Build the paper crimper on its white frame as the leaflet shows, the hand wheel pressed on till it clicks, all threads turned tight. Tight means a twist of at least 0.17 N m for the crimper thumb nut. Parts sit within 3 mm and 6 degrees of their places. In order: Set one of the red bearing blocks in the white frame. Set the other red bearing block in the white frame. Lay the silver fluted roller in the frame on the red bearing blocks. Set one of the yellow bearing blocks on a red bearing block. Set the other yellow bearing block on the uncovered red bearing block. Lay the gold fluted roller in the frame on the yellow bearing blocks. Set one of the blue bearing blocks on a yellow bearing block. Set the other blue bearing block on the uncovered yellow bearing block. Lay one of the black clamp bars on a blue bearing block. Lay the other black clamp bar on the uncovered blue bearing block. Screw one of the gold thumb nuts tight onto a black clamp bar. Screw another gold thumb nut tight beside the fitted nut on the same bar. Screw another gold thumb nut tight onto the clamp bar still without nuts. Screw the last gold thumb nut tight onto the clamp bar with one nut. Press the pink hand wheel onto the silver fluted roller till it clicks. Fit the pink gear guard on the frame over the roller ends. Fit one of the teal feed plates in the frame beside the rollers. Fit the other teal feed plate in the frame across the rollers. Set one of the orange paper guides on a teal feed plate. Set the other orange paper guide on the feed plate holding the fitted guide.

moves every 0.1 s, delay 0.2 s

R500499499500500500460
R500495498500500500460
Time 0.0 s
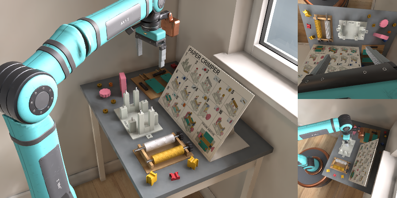C537 R501651511500600500432500573110

R500490497500500500460
R503491485500501500460
R508498468500503500467
R514510449500505500500
R517520436500507500500
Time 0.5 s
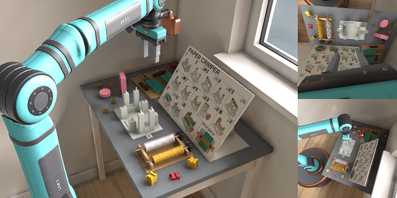C537 R502649509500600500432500573038

R519527431500508500500
R519532431500510499500
R519536432500511499500
R518540434500511499500
R517543436500511499500
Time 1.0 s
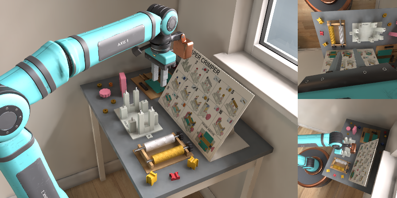C537 R510660481499600500441499581036

R517547438499512499500
R516551442499512499500
R515555445499511500500
R514559451499511500500
R512563456499510499500
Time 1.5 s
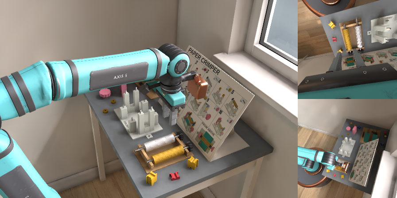C537 R518681454500600501457499590036

R509566464499509499500
R507566473499507499500
R504557483500506499500
R502542491
R500524496500502499500
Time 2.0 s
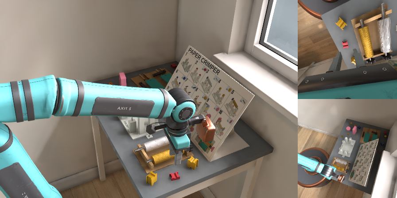C537 R523712437500600500471500596036

R499510499
hold
hold
hold
hold
hold
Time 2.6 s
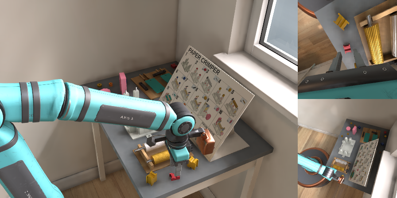C537 R523718436500600500472500596036

hold
R499498499
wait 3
R499507500
R499516500
R499521500
R500519499
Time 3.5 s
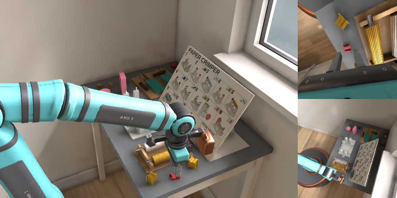C537 R523719436500600500472500596036

R499511499
hold
R499500500
hold
hold
R499499500500500500464
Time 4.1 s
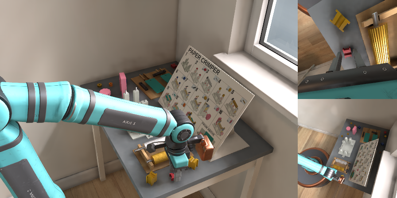C537 R523725436500600500472500596036

hold
hold
hold
R499494499
R499484500
R497469506
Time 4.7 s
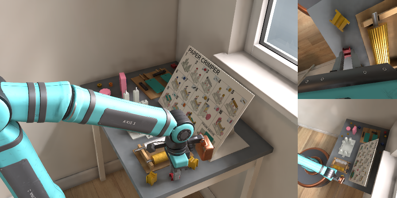C537 R523725436500600500472500596022

R492454517500498500500
R486447531500496500500
R480447543500495500500
R476453552500495501500
R474460558501495501500
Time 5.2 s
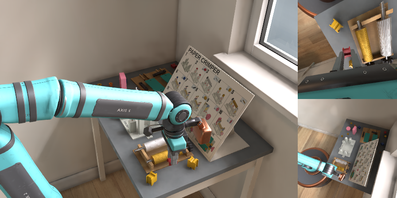C537 R520709443501600500470501595022

R473466562501494501500
R472471564501494500500
R470476566501494500500
R469482567501495501500
R471490563501495501500
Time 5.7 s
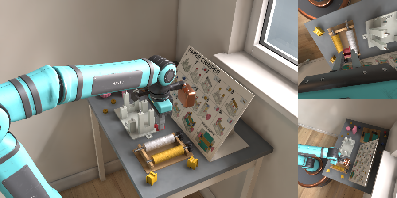C537 R508693469501600499461501592022

R475501555
R482511540501498501500
R490517522
R496516508501499500500
hold
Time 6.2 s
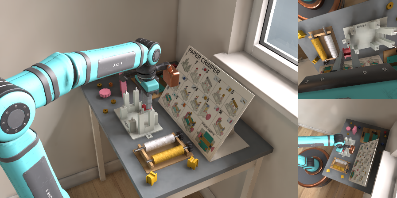C537 R498692493500600500456500590022

hold
R500500499
hold
hold
hold
R499502499
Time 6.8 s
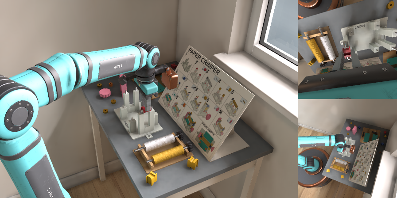C537 R497695494501600500456500590022

R499505499
R499508499
R500512499
R500522500
R500534500
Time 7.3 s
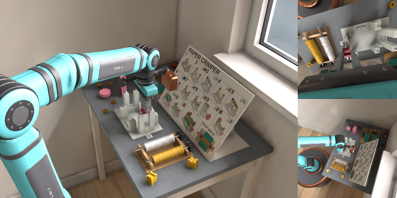C537 R497698494500600500456500590022

R499539500
R499538499
R499528499500500500500
R499518499
hold
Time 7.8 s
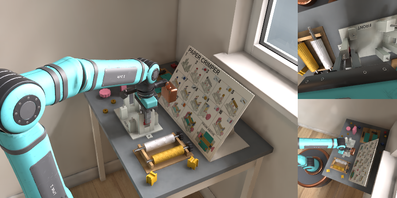C537 R497713495500600500456500590022

R500502499
hold
hold
R500499499500500500523
hold
hold
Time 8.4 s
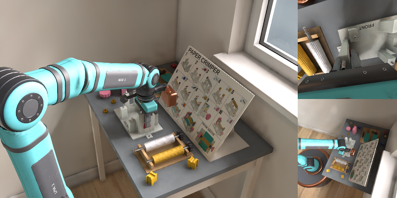C537 R497716494500600500456500590022

hold
R499493500
R499484500
R499471499
R500460499
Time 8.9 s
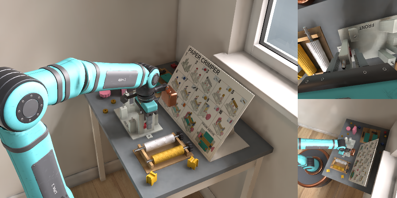C537 R497716494500600500456500590045

R500456500
R500458502500500499500
R501464506500500498500
R503468512501500498500
R506473519502500497500
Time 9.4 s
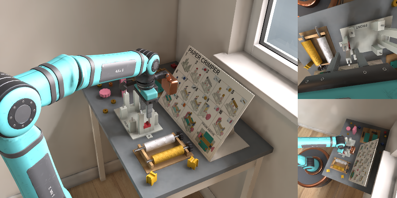C537 R497700495501600500456500590045

R507478525502499497500
R509482533502499496500
R512484544503499495500
R515487555504499493500
R518491565505499491500
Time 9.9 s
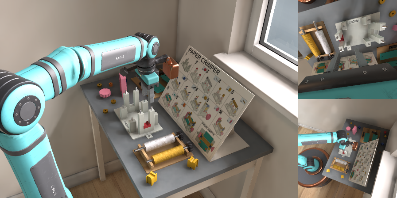C537 R500689504505600502455500589045

R520495571506499489500
R521499574506499488500
R521502574507498487500
R521505574507498487500
R521507574508498487500
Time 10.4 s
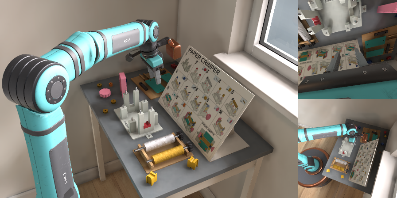C537 R508685533519598509454501589045

R522509574508498487500
R521511574508498487500
R521513573508498487500
R521515572509498487500
R521516571509498487500
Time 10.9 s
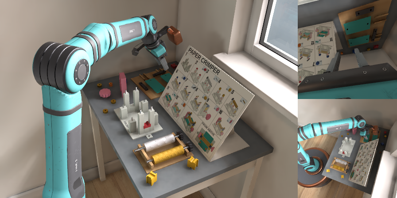C537 R517689566537591520451501587045

R521518571508498487500
R520521571507498488500
R520524569507499489500
R520528567507499490500
R518531562507499490500
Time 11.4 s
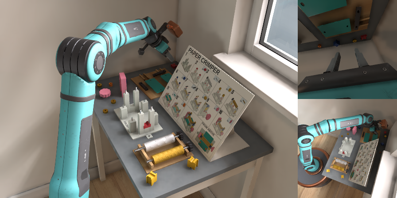C537 R526697599553579530449501586045

R515536555506498492500
R511534541504499494500
R507529524503499496500
R504518510
R502508502
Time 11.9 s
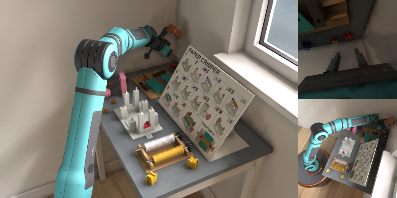C537 R534712626562569537448500585045

R501502499
hold
hold
hold
hold
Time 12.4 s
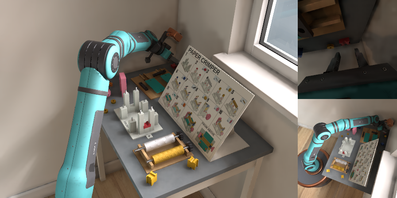C537 R535717628563567539447500585045

hold
R500498498
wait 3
R501502499
R501507499
R501515499500500499500
R500519499
R500518499
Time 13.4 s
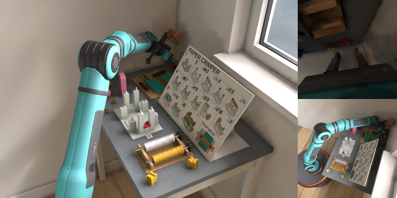C537 R535719628563567539447500585045

R500512498
R500506498
hold
hold
hold
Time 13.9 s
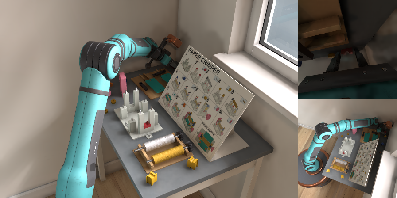C537 R535726628563567539447501585045

R500498499501500500460
R500498499501500500460
R500498499500500500461
R500497499500500500500
R500496499
R500488498
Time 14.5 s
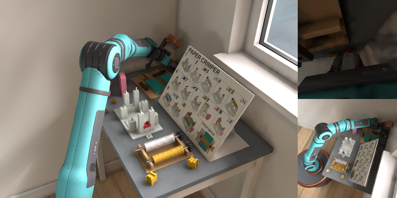C537 R535726628563567539447500585031

R497478496500499500500
R486465487500494500500
R473459475500487500500
R460460463500481500500
R453466455500478500500
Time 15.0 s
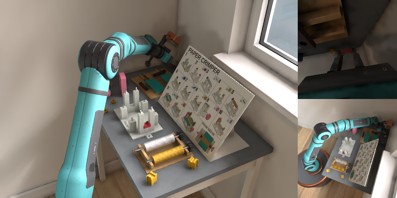C537 R534720627563567540446500584031

R448473452500476501500
R446478451500475501500
R446480451500475501500
R448482453500476500500
R452483456500478500500
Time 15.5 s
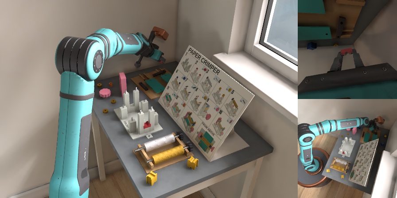C537 R513706608546567558421501562031

R455486459500479501500
R457487461500480501500
R457488461500480501500
R457488461500481500500
R454488459500479501500
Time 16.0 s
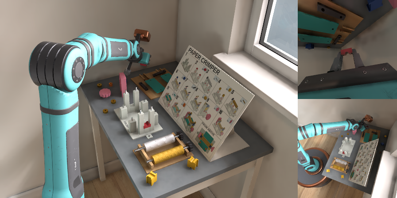C537 R492699589524567571405501532031

R450489454500477501500
R447492451500475501500
R450496453500476500500
R455502458499478501500
R461509463499481501500
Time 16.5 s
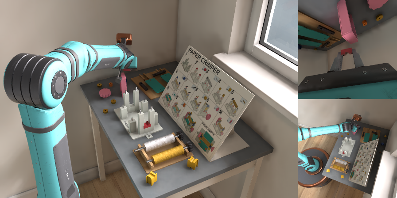C537 R472695570500566575400501500031

R465516465499482501500
R467522466500483501500
R468530466500482501500
R467541464500481501500
R470548466500482500500
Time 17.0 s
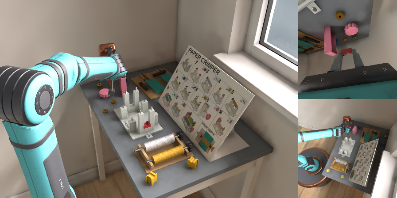C537 R454699553479567571404501470031

R476550473499486500500
R484543482499490500500
R492531491
R497520496
R500511499
